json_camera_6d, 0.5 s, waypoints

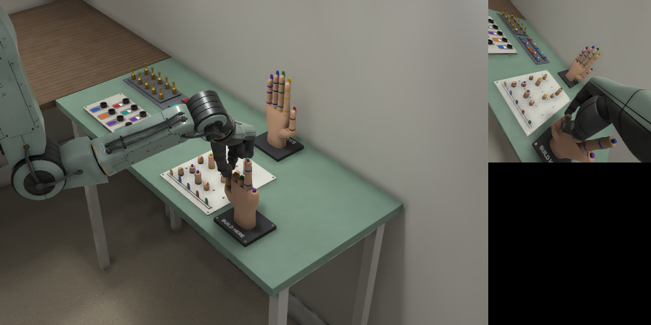R -34 10 1522, 0 79 61, 47 -54 70, 3, tips 20 39 148, 22 69 150, 8 54 76, -14 52 67. Base. Camera 1066, 0 -80 -60
{"arm": {"position": [-0.034, 0.010, 1.522], "rotation": [-0.881, -0.288, 0.374, 0.472, -0.537, 0.699], "gripper": 0.003, "thumb": [0.020, 0.039, 0.148], "index": [0.022, 0.069, 0.150], "middle": [0.008, 0.054, 0.076], "ring": [-0.014, 0.052, 0.067]}, "base": [0.000, 0.000, 0.000]}

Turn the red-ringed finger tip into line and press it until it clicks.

{"arm": {"position": [-0.034, 0.011, 1.522], "rotation": [-0.895, -0.271, 0.354, 0.445, -0.546, 0.710], "gripper": 0.000, "thumb": [0.020, 0.046, 0.147], "index": [0.023, 0.060, 0.147], "middle": [0.008, 0.053, 0.077], "ring": [-0.014, 0.052, 0.067]}, "base": [0.000, 0.000, -0.001]}
